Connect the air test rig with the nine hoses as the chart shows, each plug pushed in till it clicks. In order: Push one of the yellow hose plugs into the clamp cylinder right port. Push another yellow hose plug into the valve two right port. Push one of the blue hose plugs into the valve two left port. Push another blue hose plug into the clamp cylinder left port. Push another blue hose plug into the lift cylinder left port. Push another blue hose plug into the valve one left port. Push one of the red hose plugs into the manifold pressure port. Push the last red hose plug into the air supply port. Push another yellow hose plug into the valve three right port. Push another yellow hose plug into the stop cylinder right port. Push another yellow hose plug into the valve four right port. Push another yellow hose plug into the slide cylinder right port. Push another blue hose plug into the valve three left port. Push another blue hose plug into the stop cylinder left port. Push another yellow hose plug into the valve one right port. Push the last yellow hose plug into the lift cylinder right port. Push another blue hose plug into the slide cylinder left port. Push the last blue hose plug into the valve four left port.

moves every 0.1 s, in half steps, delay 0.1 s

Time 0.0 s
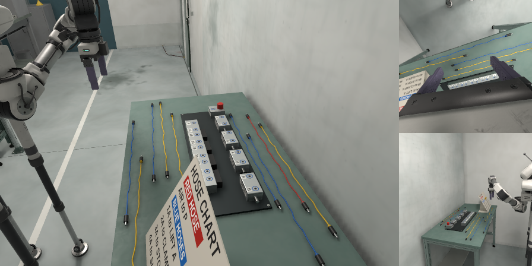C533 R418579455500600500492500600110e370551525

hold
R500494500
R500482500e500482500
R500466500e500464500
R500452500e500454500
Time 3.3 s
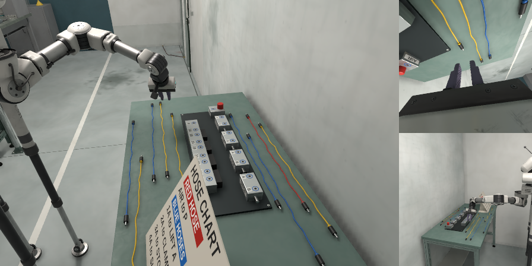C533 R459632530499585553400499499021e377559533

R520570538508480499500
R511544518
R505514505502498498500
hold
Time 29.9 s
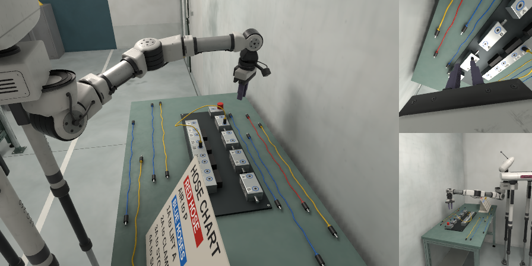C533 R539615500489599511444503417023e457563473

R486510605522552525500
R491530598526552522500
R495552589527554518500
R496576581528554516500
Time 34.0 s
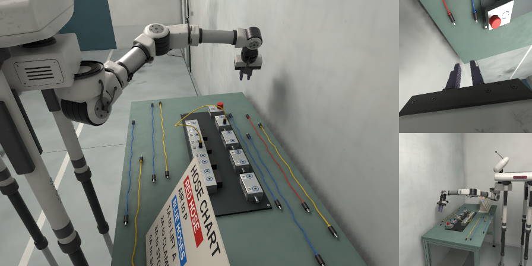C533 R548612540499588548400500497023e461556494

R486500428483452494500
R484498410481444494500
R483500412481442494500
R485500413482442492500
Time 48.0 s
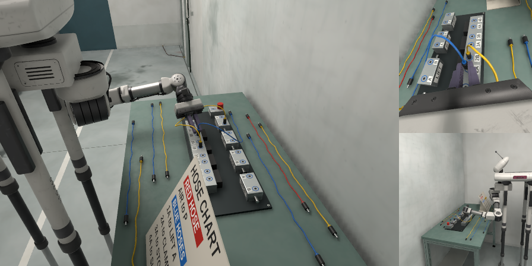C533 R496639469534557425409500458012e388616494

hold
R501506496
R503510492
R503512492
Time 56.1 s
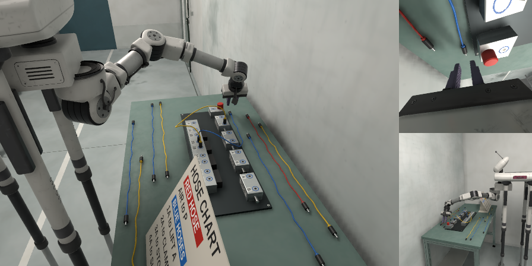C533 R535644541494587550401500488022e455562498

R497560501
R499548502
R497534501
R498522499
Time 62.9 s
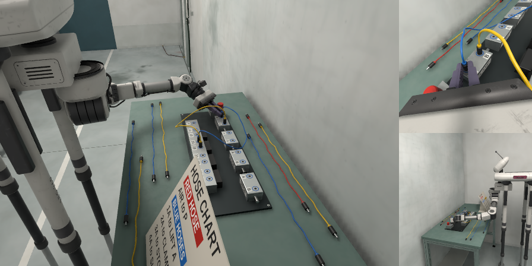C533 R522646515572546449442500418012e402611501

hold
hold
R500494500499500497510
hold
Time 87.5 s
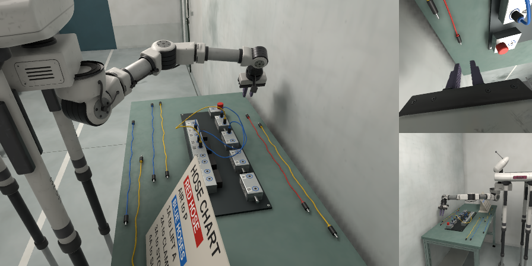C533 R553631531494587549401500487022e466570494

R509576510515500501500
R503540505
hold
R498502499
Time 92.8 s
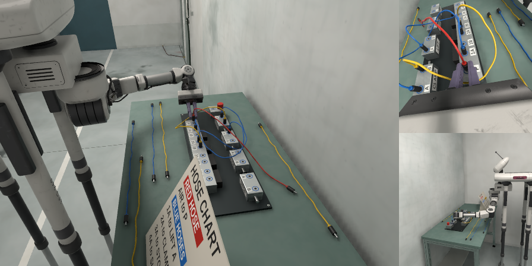C533 R490643502514556418401500483013e405607503

R500514500
hold
hold
hold
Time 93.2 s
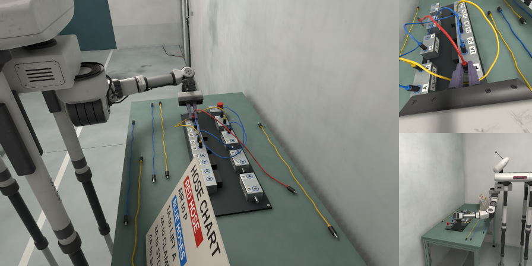C533 R490644502514555418401500483013e406608503

R500514500
R500522500
R500526500
R500530500
R500524500
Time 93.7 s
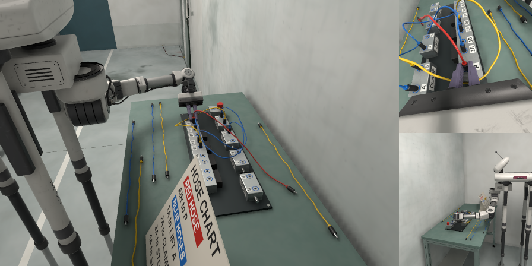C533 R490646502515555418401501483013e406609502

R500522500
R500512500
R500500500
R500498500
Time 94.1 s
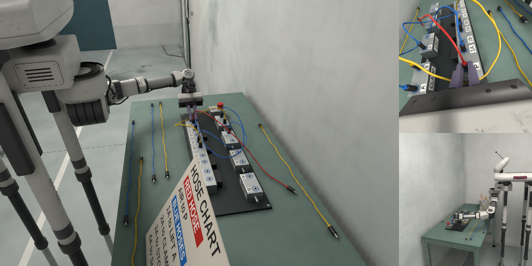C533 R490646502514555417401501483013e406609502

hold
hold
R499498502500500500510
hold
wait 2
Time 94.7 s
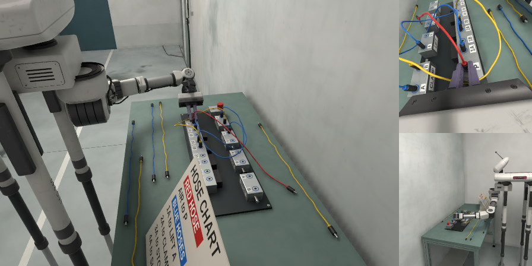C533 R490646502514556418401500483013e406608502

hold
hold
R499490508502498501500
R499472527504496501500e504470508
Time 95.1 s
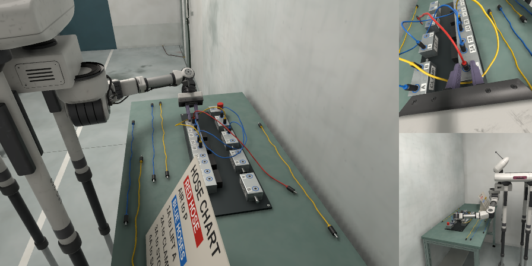C533 R490646503514556418401500483023e406608502

R506452525507484504500
R523438501514466509500
R532430479520452511500
R538426469523448512500
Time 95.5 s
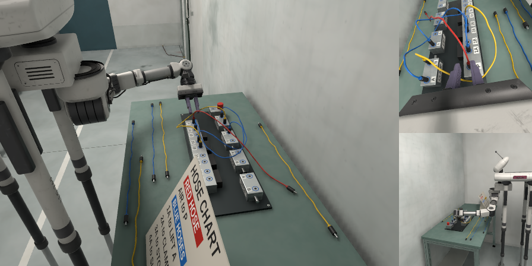C533 R492636506522562424405498470023e402601503

R539432465523446514500
R540438463520444515500
R541448461517444518500
R541458459514446520500
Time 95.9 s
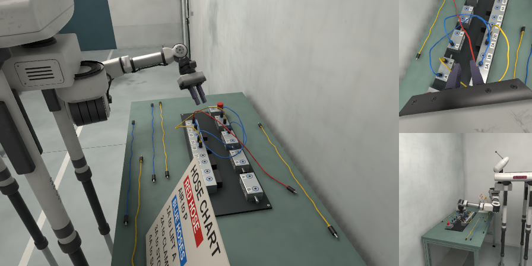C533 R501622499540576449424496435023e392588503

R543472455511446523500
R544484451509446524500
R545492448506446525500
R543498447504446527500
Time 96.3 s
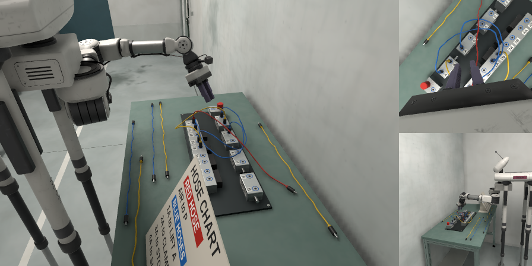C533 R510615490542587474457494410023e396567503

R541504446503446528500e589418492
R542504444503446528500e599460500
R542502444502446526500e608500505
R542500444499444527500e612506500
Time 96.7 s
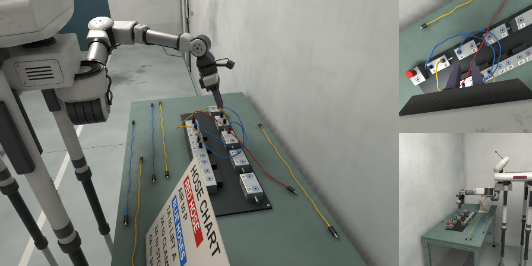C533 R519615478529595491497492400023e414550502

R543500443497444527500e615506492
R541502440495446526500e611508485
R542502438492448525500e603502478
R542500438486446523500
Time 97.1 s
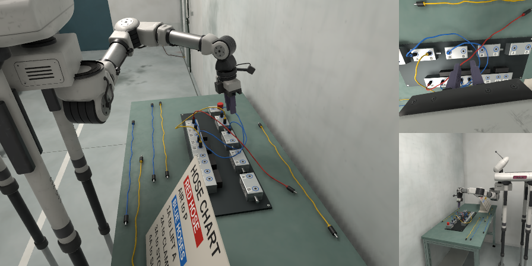C533 R529615466512599498538494408023e438552501

R544500437483446520500
R545500435482446517500
R546500433480446516500
R546498433476446515500
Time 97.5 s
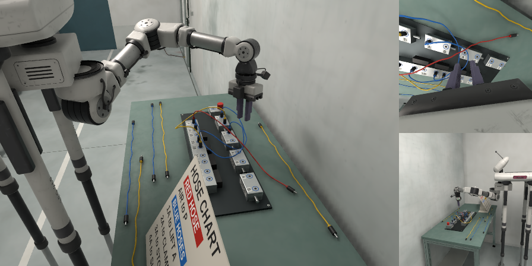C533 R538615452499599488572493431023e456552495

R548498434474446514500
R548498434475446513500
R548500434475446513500
R549504436475446511500
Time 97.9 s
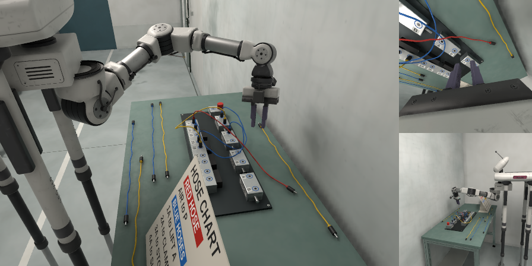C533 R548615438497595470594493467023e467555490

R548512438474448508500
R547524442473448506500
R546538446472446501500
R544552450473446497500
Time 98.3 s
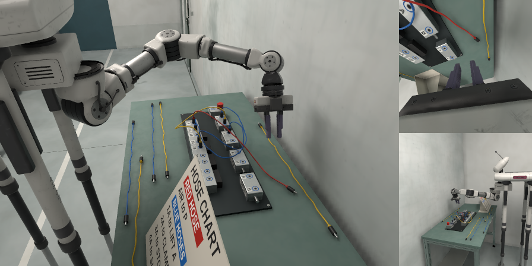C533 R559618424506588453600497507023e473560488

R541564455475446494500e495524509
R541572459473444491500
R534576467478450490500
R525578477484464492500
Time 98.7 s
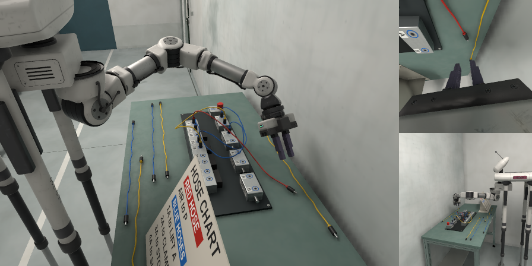C533 R569631414530577444589499547023e473566489

R515562486489478494500
R506532494
hold
hold
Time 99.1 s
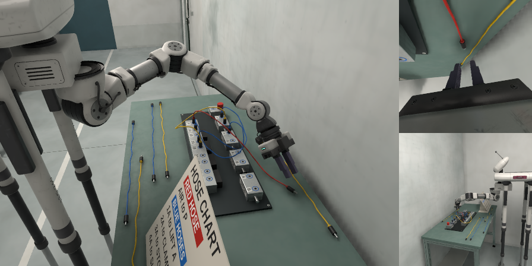C533 R573644411543571444578501562023e476570488

hold
R502528501
R507554498
R507562498
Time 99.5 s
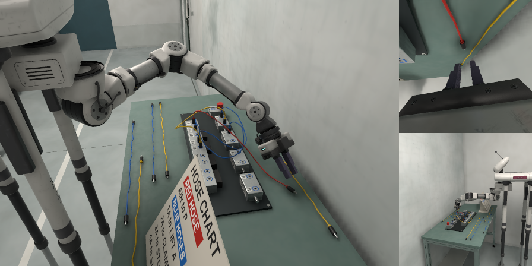C533 R572646411544571445579500562023e476570487

R503552499
R500536500
R500524500
R500514500
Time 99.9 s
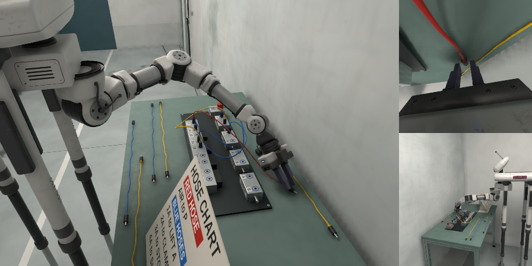C533 R573657410543571444579500562023e478578486

hold
hold
R500500500500500500477
hold
hold
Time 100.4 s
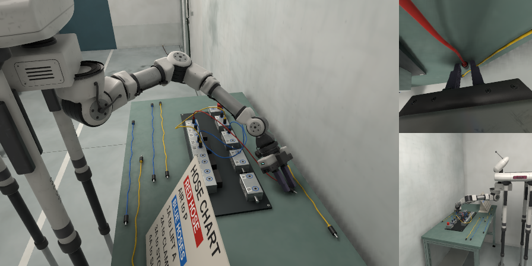C533 R573658410544571445579500562023e479578486

hold
hold
hold
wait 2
R495470509502504501500e489490509
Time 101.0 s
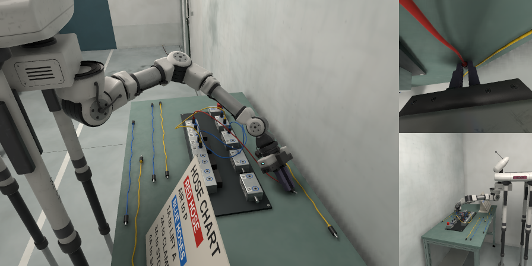C533 R573658410544571445579500562013e479578486

R487436519506510502500e475474519
R479412531513522504500
R474402540520532509500
R471396547526538511500
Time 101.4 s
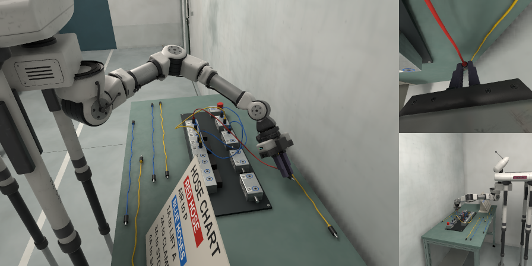C533 R570644415536576445585498553013e475573489

R469394549526542511500
R468398552527542509500
R466408556528542510500
R463424566530542506500
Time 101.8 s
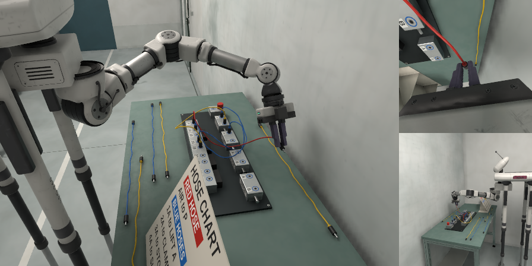C533 R563622426515587454597497525013e472560488

R459442577530544504500
R455464590532546500500e475470506
R452480600533546496500e465494522
R451494608532546494500e454500529
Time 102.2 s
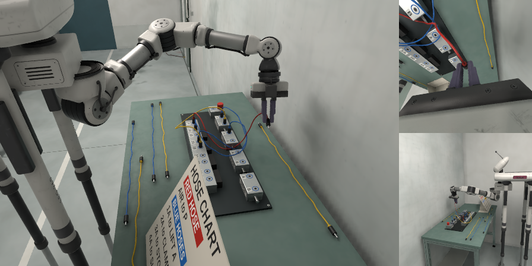C533 R554611443502596472600496492013e469551487

R450500612532548492500e447506533
R449502614533548490500e439510536
R452502612534546488500e430502533
R454500611530546485500
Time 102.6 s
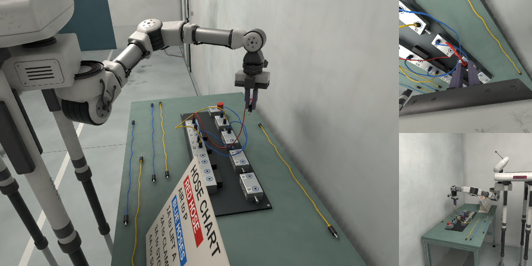C533 R543610467502600495590496457013e457552494

R453498609527546482500
R455498609524546479500
R455498607523546476500
R458498606521546475500
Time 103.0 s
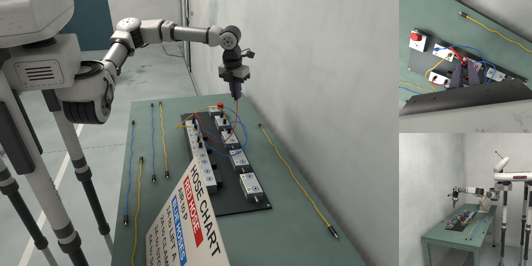C533 R533610491518598511569496428013e437552501

R459498604520546473500
R457500602518546472500
R459506598518546472500
R464524589516546472500
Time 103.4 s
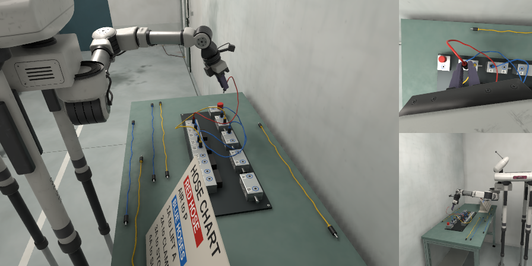C533 R523610513541590515540497408013e412560505

R467544580512544470500
R470566570508542471500
R473580563505540472500
R479584550504536476500
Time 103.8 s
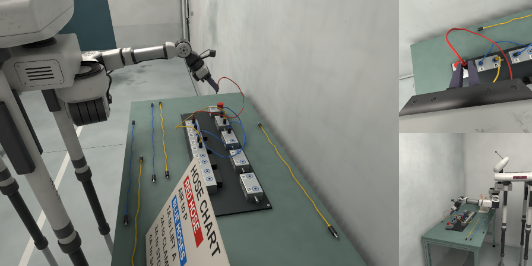C533 R516621529562578504508499400013e394581504

R483582539502528482500
R490570522501516490500
R497556508
R500530500
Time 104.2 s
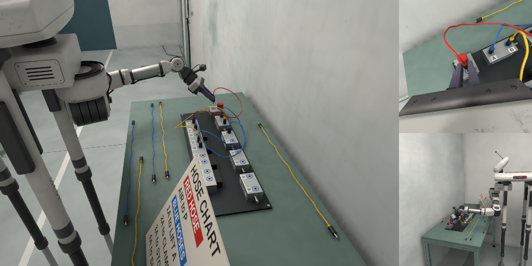C533 R513638536571570493491500400013e391601500

hold
hold
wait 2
R498510499
R498518499
